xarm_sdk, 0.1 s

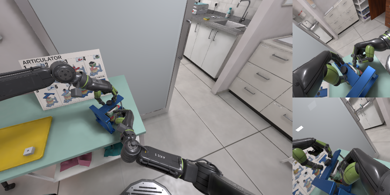R 433 185 103, 52 83 -20, 85 -53 0, 0, tips 21 44 81, 19 41 121, 6 44 74, -10 40 66, -22 39 60. L 458 219 153, 0 -1 -100, -56 83 0, 35, tips 15 -22 124, 24 -72 126, 6 -72 125, -10 -41 65, -22 -39 59. Base. Camera 102 8 567, 69 4 -72, 7 -100 0
right.set_servo_cartesian([433.3, 184.7, 102.9, -180.0, -78.4, 58.2])
right.set_gripper_position(0)
right.move_thumb(21.0, 44.3, 80.6)
right.move_index(18.6, 40.5, 121.2)
right.move_middle(6.4, 43.6, 74.2)
right.move_ring(-10.1, 40.1, 66.4)
right.move_little(-22.2, 38.6, 59.6)
left.set_servo_cartesian([458.0, 219.2, 152.6, -179.7, -0.2, -145.9])
left.set_gripper_position(313)
left.move_thumb(14.9, -21.8, 124.5)
left.move_index(24.1, -72.3, 125.9)
left.move_middle(6.3, -72.0, 125.1)
left.move_ring(-9.7, -40.6, 65.0)
left.move_little(-21.6, -38.9, 59.0)
base.move(0.0, 0.0, 0.0)

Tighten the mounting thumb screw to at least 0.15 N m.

right.set_servo_cartesian([433.9, 184.5, 101.1, -180.1, -78.2, 58.3])
right.move_thumb(21.0, 44.4, 80.6)
right.move_index(17.6, 43.3, 122.5)
right.move_middle(6.6, 43.6, 74.0)
right.move_ring(-10.0, 39.9, 67.0)
right.move_little(-21.7, 38.9, 60.2)
left.set_servo_cartesian([457.3, 217.7, 153.0, -179.7, -0.3, -127.8])
left.move_thumb(14.9, -21.3, 124.4)
left.move_index(24.2, -73.1, 125.9)
left.move_middle(6.7, -72.0, 125.1)
left.move_ring(-9.7, -40.7, 65.5)
left.move_little(-21.4, -39.0, 59.0)
base.move(-0.1, 0.0, 0.0)
